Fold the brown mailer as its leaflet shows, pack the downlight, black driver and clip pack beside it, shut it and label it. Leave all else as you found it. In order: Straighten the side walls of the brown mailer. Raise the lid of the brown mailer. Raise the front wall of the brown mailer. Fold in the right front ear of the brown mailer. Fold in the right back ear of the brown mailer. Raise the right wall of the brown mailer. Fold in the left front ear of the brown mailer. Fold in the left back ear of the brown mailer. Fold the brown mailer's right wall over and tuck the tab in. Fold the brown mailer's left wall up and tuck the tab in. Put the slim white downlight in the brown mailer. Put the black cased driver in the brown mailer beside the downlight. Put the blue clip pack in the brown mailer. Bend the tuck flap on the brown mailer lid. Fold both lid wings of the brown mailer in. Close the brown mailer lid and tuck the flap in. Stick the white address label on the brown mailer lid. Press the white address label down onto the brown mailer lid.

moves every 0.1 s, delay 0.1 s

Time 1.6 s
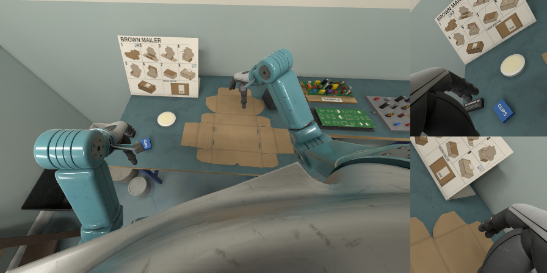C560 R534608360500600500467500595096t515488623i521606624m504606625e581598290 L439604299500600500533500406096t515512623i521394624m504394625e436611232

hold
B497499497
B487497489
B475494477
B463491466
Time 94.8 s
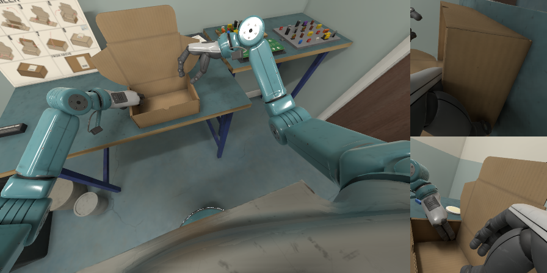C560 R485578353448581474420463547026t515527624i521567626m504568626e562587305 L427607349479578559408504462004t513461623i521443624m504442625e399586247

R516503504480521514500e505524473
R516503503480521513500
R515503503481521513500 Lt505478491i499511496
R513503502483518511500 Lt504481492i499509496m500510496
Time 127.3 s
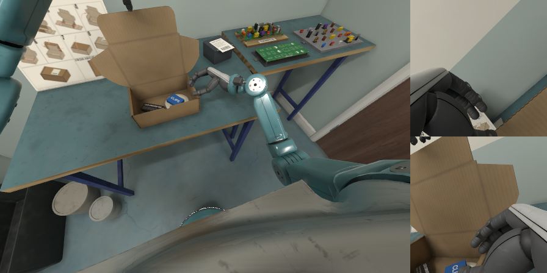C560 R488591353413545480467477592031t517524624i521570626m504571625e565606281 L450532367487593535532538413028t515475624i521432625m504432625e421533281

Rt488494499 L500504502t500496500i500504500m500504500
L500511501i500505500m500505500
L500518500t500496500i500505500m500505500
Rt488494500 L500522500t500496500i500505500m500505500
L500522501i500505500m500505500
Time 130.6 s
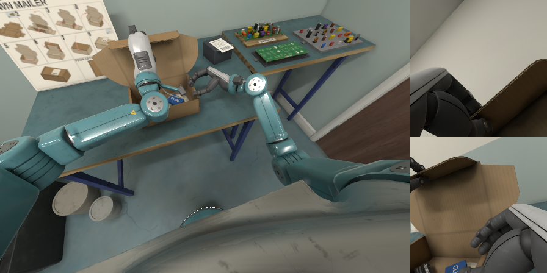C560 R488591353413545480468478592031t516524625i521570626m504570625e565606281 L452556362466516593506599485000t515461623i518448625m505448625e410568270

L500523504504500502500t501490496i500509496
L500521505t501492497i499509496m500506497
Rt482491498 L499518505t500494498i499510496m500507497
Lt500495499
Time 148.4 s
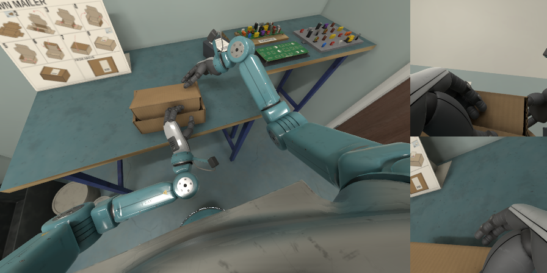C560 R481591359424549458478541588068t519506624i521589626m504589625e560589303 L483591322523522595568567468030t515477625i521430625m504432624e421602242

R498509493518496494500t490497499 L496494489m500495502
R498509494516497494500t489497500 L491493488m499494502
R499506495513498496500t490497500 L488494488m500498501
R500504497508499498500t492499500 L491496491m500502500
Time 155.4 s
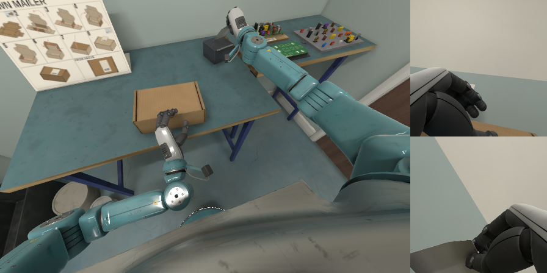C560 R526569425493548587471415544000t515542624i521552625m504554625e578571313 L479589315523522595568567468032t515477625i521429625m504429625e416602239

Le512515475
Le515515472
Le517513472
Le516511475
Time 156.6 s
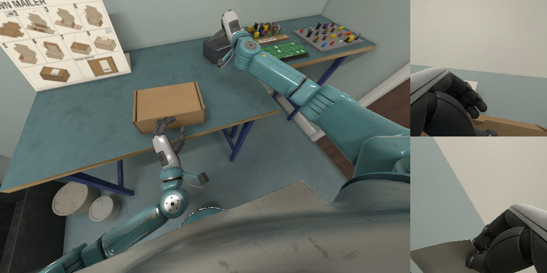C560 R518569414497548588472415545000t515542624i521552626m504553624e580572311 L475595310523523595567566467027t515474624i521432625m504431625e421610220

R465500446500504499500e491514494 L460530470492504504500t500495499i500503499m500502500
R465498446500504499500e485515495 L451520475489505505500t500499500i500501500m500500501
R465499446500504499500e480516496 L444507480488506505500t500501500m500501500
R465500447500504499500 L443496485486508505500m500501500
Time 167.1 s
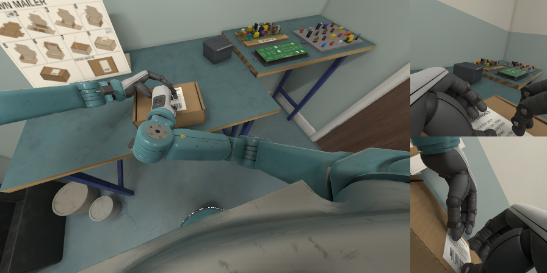C560 R472588331517578561481442579020t515530624i521565625m504565625e534596290 L464589346583555496480524405028t515474624i521431625m504431625e394539267

R502472503t501474498e493483516 L497478498t490526497i500493500m501492499
R509465512t499496499e496484516 L489468497t496515498m501499500
R518461523t498509500 L478461495t507494502
R523464528t498513501 L473463494t510486503
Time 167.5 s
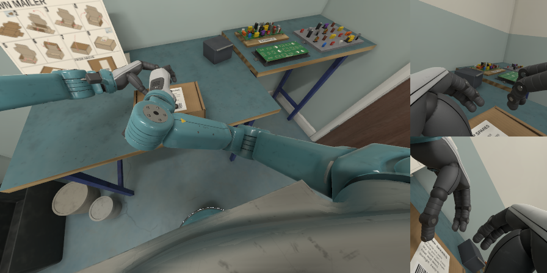C560 R475575335517578560481443580063t516502624i521580625m504580625e531591295 L461579344583556496480523405069t504503622i521420625m504418625e392531264

R521470526 L474469494t509485502m500501500
R514481517 L483480496
L492491498
hold
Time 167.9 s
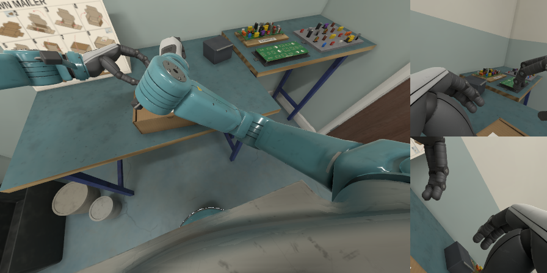C560 R482564344517578560481443580053t515512624i521580625m504580625e534586302 L452567342583556496480523405053t514488624i521420625m504420626e389522258

Lt501499500
R500501500
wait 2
L500502500
hold
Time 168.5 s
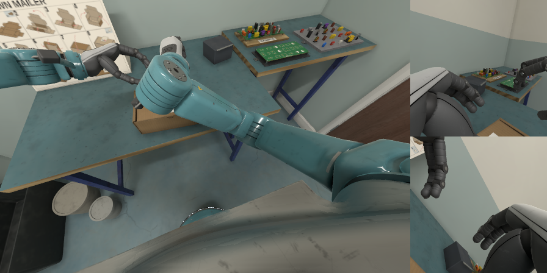C560 R482564344517578560481443580052t515513625i521580625m504580625e535586302 L452567342583556496480523405052t515487624i521420625m504420626e389521258

hold
hold
hold
hold
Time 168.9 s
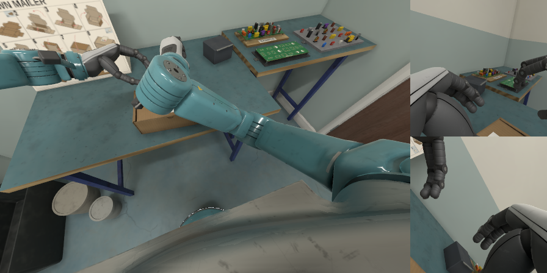C560 R482564344517578560481443580052t515513625i521580625m504580625e535586302 L452568342583556496480523405052t515487624i521420625m504420626e388521258

hold
hold
hold
hold
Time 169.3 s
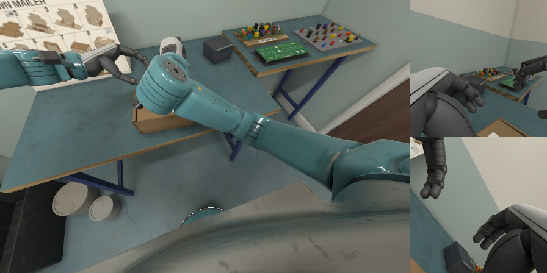C560 R482564344517578560481443580052t515513625i521580625m504580625e535586302 L452568342583556496480523405052t515487624i521420625m504420626e388521258

done
